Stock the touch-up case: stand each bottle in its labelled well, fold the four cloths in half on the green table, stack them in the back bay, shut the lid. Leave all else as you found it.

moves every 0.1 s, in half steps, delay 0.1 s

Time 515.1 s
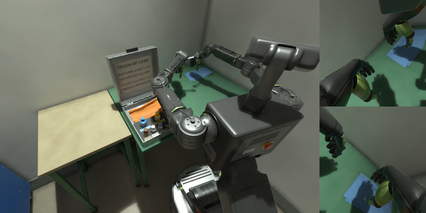C542 R570648535502600506447496584049t515515624i521578626m504579626r487579622l473580610e632608455 L536649510506600505518504402050t515485624i521421625m504421625r487420621l472418609e501611417

R501492492 B542472479
B535477482
B526483486
B515490492
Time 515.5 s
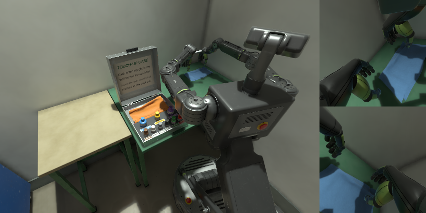C542 R590649558502600505452497588049t515515624i521578626m504579626r487579622l473580610e647608473 L554649535506600504512503401050t515485624i521421625m504421625r487420621l472418609e511611444

hold
hold
hold
hold
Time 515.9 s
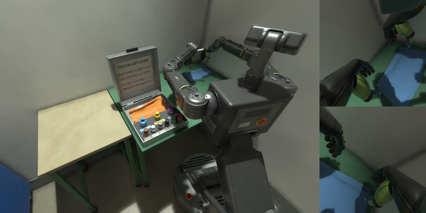C542 R593648561503600506453496588049t515515624i521578626m504579626r487579622l473580610e650607477 L557649539506600504510504401050t515485624i521421625m504421625r487420621l472418609e513611449

hold
hold
hold
hold
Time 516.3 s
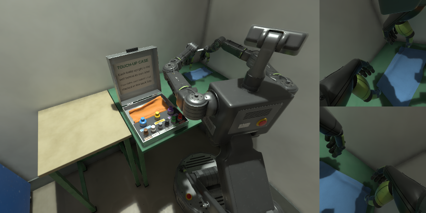C542 R593649562503600505453497588049t515515624i521578626m504579626r487579622l473580610e649608476 L557649539506600504510503401050t515485624i521421625m504421625r487420621l472418609e514611449

hold
hold
R502510504 L502510504t500501500i500499500m500499500r500499500l501499500
R505522512498500498500t500499500i500501500m500501500l500501500 L507522512498500500500t500503500i500497500m500498500r500497500l501497500
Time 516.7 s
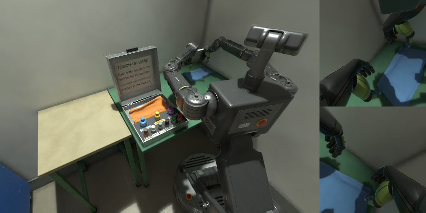C542 R593648561503600506453496588049t515515624i521578626m504579626r487579622l473580610e649608476 L557649539506600504510503401050t515485624i521421625m504421625r487420621l472418609e514611449

R509532519 L509534517496498498500
R512536521498500498500r500501500l500502500 L511540519t500503500i500497500m500497500r500497500l500498500
R511540519 L511540517498498498500
R507538515498502498500 L509536513e539508507
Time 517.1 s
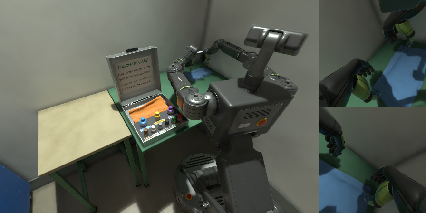C542 R595655566504600504453499588050t515514624i521579626m504579626r487579622l473581610e643611477 L559656543507600502511501401055t514488624i521418625m504418625r487417621l473415609e521614450

R505534508 L505534508e527502506
R500530500 L500528502
R502526498 L500524498
R500520496 L500522498500500500500
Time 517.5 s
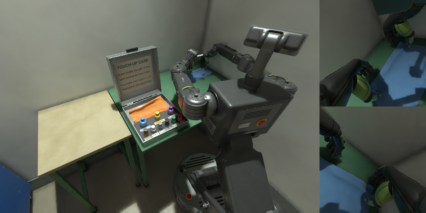C542 R597664568504600502454500589050t515514624i521579626m504579626r487580622l473582610e636614476 L561664546507600501512500401057t514489624i521417625m504417625r487416621l473415609e526615451

R500514494 L498516498
R500510494 L498510496
R500506496 L500508496
R498504494 L500506496
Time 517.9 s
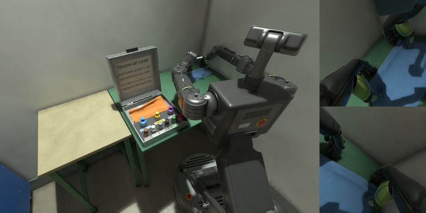C542 R597668569505600502454500589050t515514624i521579626m504579626r487580622l473582610e635616476 L561668546507600501512500401057t514489624i521417625m504417625r487416621l473415609e527618451

R500504494
hold
Lt501501500
hold
